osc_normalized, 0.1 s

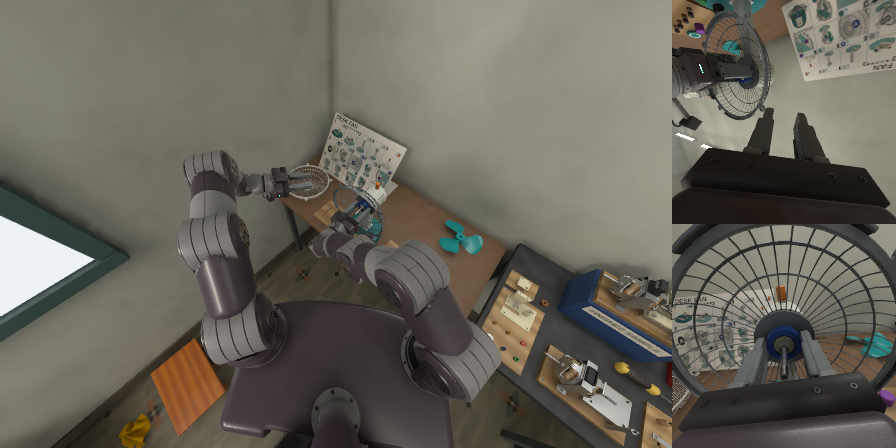R 542 -24 218, 82 -58 -1, -57 -81 10, 47. L 574 183 306, 40 -89 -21, 89 32 32, 30. Base. Camera 14 11 903, 54 6 -84, 12 -99 0

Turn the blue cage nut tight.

[-0.002, 0.003, 0.001, 0.007, -0.007, -0.006, -0.20, 0.000, 0.000, 0.000, 0.000, 0.000, 0.000, 0.36, 0.000, 0.000, 0.000]
